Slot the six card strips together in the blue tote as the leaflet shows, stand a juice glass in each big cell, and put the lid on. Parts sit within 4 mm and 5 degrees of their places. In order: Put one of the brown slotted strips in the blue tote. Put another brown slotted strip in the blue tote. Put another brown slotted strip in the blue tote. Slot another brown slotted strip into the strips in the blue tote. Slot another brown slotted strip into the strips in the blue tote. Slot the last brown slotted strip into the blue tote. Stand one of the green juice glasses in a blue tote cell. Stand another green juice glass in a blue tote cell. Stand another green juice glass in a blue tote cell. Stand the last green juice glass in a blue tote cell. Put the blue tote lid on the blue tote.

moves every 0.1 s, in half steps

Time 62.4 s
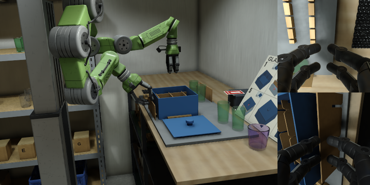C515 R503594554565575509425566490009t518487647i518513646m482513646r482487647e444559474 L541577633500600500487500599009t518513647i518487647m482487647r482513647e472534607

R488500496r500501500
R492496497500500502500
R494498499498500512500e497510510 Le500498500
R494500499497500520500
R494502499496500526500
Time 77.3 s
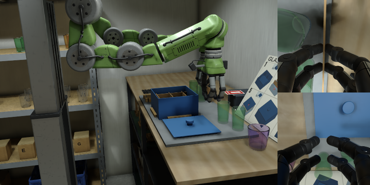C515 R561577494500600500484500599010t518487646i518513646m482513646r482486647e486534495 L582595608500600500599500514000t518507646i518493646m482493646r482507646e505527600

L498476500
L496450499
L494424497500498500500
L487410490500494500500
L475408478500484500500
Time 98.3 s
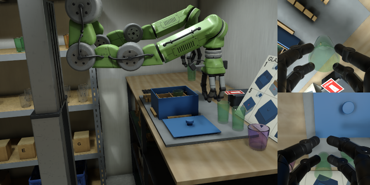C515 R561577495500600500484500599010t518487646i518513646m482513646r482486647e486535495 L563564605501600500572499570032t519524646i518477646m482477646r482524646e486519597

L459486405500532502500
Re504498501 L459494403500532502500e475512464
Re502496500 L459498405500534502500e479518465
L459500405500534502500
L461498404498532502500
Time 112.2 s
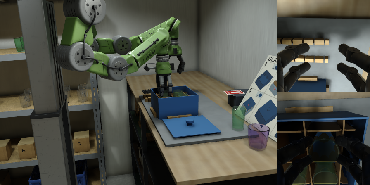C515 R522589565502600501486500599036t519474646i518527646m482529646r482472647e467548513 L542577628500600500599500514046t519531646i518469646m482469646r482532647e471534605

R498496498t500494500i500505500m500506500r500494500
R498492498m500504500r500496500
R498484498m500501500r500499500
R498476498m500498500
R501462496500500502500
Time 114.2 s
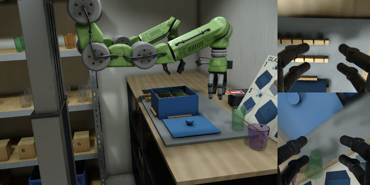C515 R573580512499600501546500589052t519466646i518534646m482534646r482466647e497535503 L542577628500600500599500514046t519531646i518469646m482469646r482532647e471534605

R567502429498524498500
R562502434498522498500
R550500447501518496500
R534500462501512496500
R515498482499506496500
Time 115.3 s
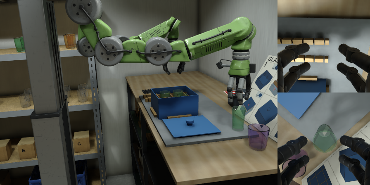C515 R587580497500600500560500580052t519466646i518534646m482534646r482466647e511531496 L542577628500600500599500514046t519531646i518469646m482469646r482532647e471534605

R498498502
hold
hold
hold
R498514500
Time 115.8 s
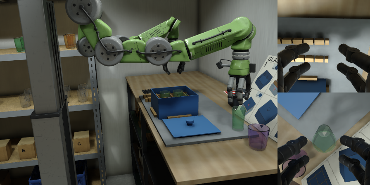C515 R587581498500600500560500580052t519466646i518534646m482534646r482466647e511531497 L542577628500600500599500514046t519531646i518469646m482469646r482532647e471534605

R500530500502502500500 L498498500
R500536500
R498532500t500503500i500498500m500497500r500503500
R496526501t500505500i500495500m500495500r500505500
R496516501r500505500
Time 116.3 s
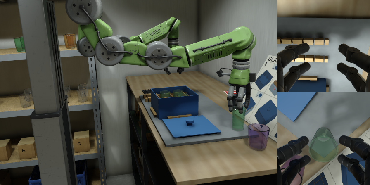C515 R588589498500600501561500580046t519469647i518532646m482531646r482469647e511535496 L542577628500600500599500514046t519531646i518469646m482469646r482532647e471534605

R496510499t500505500i500495500m500495500r500505500
R498504500t500505500i500495500m500495500r500505500
Rt500505500i500495500m500495500r500505500
Rt500505500i500495500m500495500r500505500
Rt499500500i500495500m500501500r500501500
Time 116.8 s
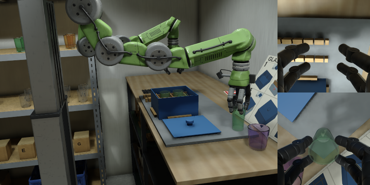C515 R588590498500600501561500580035t519475647i518526647m482527647r482473647e511536496 L542577628500600500599500514046t519531646i518469646m482469646r482532647e471534605

Rt500503499i500497499m500496499r500504499
Rt500509497i500488496m500487496r500513496
Rt500515495i500481494m500478493r500522493
R496494499t500512496i500485495m500483495r500517494
R496474499i500485496
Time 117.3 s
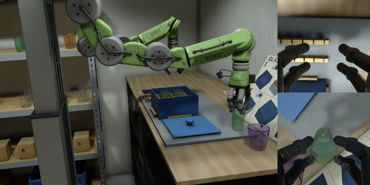C515 R587590498500600501561500580031t519477646i518524646m482525646r482475646e510536496 L542577628500600500599500514046t519531646i518469646m482469646r482532647e471534605

R496448501i500484495m500483495r500517495
R489420507500496498500
R478406515498492500500t499512496i500482494m500481494r500518494
R459408531498486500500t499514496i500480493m500479493r500521493
R441422546500480500500t499515495i500478492m500477492r500523492
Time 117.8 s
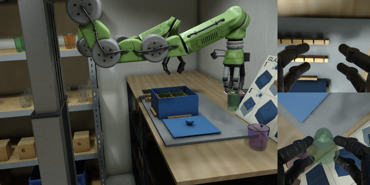C515 R582569503502600500554499584031t519477646i518524646m482525646r482476646e507529498 L542577628500600500599500514046t519531646i518469646m482469646r482532647e471534605

R425442558500474500500
R416464565500472500500
R411482568500470500500
R411494568500468500500e425496518 Le504502501
R409498570500468500500e429506516
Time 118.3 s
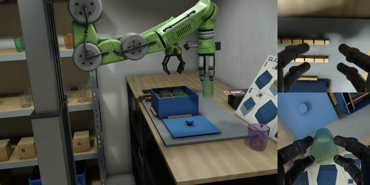C515 R560562520504600501530498595030t519477646i518524646m482525646r482476646e489527504 L542577628500600500599500514046t519531646i518469646m482469646r482532647e471534605

R409500570500468498500e436522513
R409500570503468494500
R409498568506468489500
R409498568506468487500
R410502566505470491500
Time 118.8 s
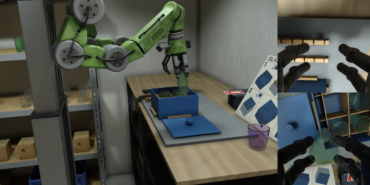C515 R537562539514599506501494600030t519477646i518524646m482525646r482476646e470537505 L542577628500600500599500514046t519531646i518469646m482469646r482532647e471535605

R416510563502472498500
R430520555499474504500
R457530534497484510500
R484536512494494513500
R498524502495498509500
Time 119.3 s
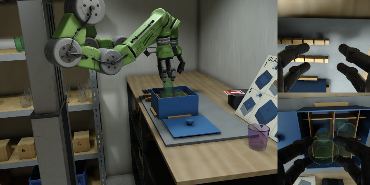C515 R525569549507600505486496599030t519477646i518524646m482525646r482476646e463540505 L542577628500600500599500514046t519531646i518469646m482469646r482532647e471535605

hold
hold
hold
hold
hold
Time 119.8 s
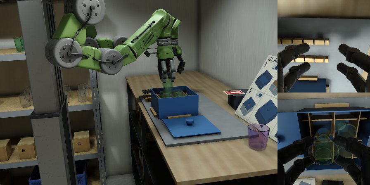C515 R525569549507600504486497599030t519477646i518524646m482525646r482476646e464540506 L542577628500600500599500514046t519531646i518469646m482469646r482532647e471535605

R498498498
hold
hold
hold
R498514498497502508500
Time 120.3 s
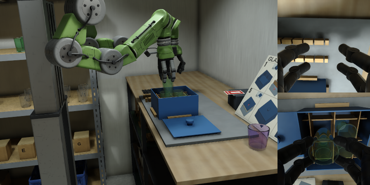C515 R525569549506600504486497599030t519477646i518524646m482525646r482476646e463540506 L542577628500600500599500514046t519531646i518469646m482469646r482532647e471535605

R500532498494502513500
R502542500
R500546500
R496548497
R496544497e491522495
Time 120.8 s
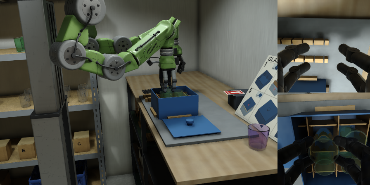C515 R525580549501600501487499599030t519477646i518524646m482525646r482476646e465546507 L542577628500600500599500514046t519531646i518469646m482469646r482532647e471535605

R496538497e491508495
R496532499e492508497
R498524498e498514498 Le502500500
R500516500
R500510500
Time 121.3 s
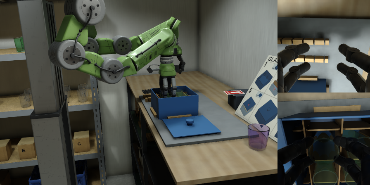C515 R525588549501600502487499599030t519477646i518524646m482525646r482476646e464548506 L542577628500600500599500514046t519531646i518469646m482469646r482532647e471534605

hold
R496500497
R496500497
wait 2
R498500498t500511497i500483495m500483495r500517495
R498502498t500504499i500494499m500494499r500506499
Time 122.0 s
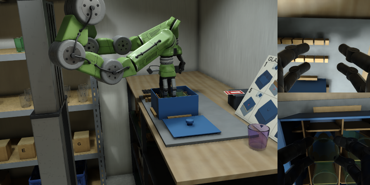C515 R525589549501600502487498599031t519477646i518524646m482525646r482476646e463549505 L542577628500600500599500514046t519531646i518469646m482469646r482532647e471534605

Rt500499500i500501500m500501500r500499500
Rt500499500i500501500m500501500r500499500
Rt500498500i500502500m500501500r500499500
Rt500498500i500502500m500502500r500498500
R498498500t500497500i500503500m500503500r500497500
R498492500t500497500m500503500r500497500
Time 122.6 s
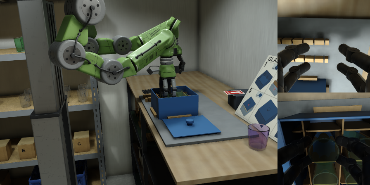C515 R525590549501600502487498599037t519474646i518527646m482528646r482473647e463549505 L542577628500600500599500514046t519531646i518469646m482469646r482532647e471534605

R498484498t500498500
R498476498m500501500
R498462498m500499500
R501452492498500502500t499502500i500498500m500497500r500503500
R511454467t499504500i500496500m500495500r500505500
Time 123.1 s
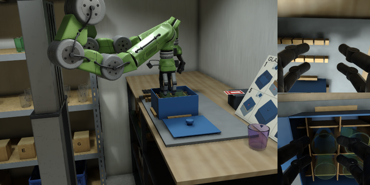C515 R525582548501600501487499599041t519472646i518529646m482529646r482471647e464544506 L542577628500600500599500514046t519531646i518469646m482469646r482532647e471534605

R523464441498498502500t500504500i500496500m500495500r500505500
R532482420t500504500i500496500m500495500r500505500
R535498412t500504500i500496500m500495500r500504500
R537504410t500503499i500495499m500495499r500506499
R537506410t500501500i500499500m500499500r500502500
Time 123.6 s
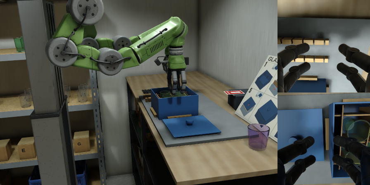C515 R532577530500600501486499599029t518478646i518523646m482523646r482477647e465539502 L542577628500600500599500514046t519531646i518469646m482469646r482532647e471534605

R537506410t500503500i500495499m500495499r500506499
R534512416498498498500t500508498i500488497m500488497r500512496
R526534433t500501500i500499500m500498500r500501500
R516554456t500497501i500503501m500504501r500495501
R507554479i500507502
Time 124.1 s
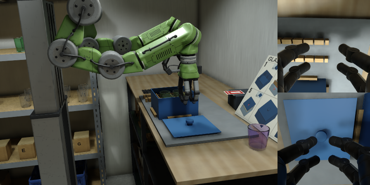C515 R541583510500600501485499599018t518482645i518516645m482515645r482485645e468543498 L542577628500600500599500514046t519531646i518469646m482469646r482532647e471534605

R501542494
R498524500
hold
hold
hold
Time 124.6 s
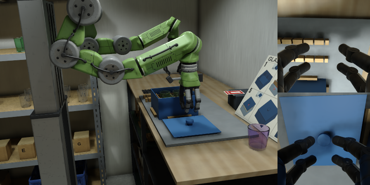C515 R542591508500600500485500599027t518479647i518521646m482521646r482479646e467547498 L542577628500600500599500514046t519531646i518469646m482469646r482532647e471534605

R498512500
R498528500
R500534500
R500534502
R498530500500500500500
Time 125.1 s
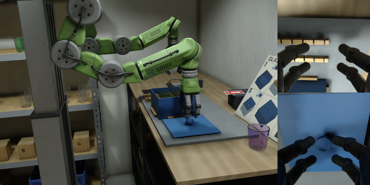C515 R542598508500600500485500599027t518479647i518521646m482521646r482479646e467551498 L542577628500600500599500514046t519531646i518469646m482469646r482532647e471534605

R496528499t500503500i500498500m500498500r500502500
R496524499t500505500i500496500m500496500r500504500
R498518500t500505500i500496500
R500510498t500505500i500496500m500496500r500504500
Rt500505500i500496500m500496500r500504500
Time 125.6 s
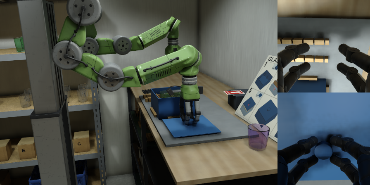C515 R542604508500600500485500599017t518484647i518518646m482518646r482483646e467553498 L542577628500600500599500514046t519531646i518469646m482469646r482532647e471534605

R498500500t500505500i500496500m500496500r500504500
Rt500505500i500496500m500496500r500504500
Rt500505500i500496500m500496500r500504500
Rt500506500i500496500m500501500r500499500
Rt500506499i500496500m500501500r500499500
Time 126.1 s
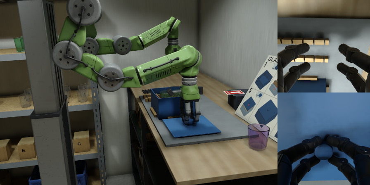C515 R542604508500600500485500599006t519490647i518512646m482514647r482486647e467553498 L542577628500600500599500514046t519531646i518469646m482469646r482532647e471534605

Rt500506499i500495500
Ri500495500
Ri500494500
Rt500503499i500498499m500499500r500501500
Rt500507497i500492496m500492497r500508497
Rt499511495i500487493m500486495r500514495
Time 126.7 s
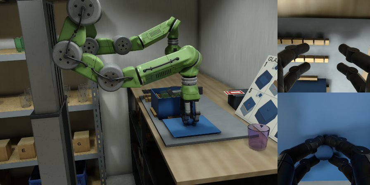C515 R542604508500600500485500599000t519495647i518508647m482514646r482486646e467553498 L542577628500600500599500514046t519531646i518469646m482469646r482532647e471534605

Rt499511495i500485493m500485494r500515494
Rt499508496i500489495m500489496r500511496
R498494500
R498476500
R498454500
R498430498
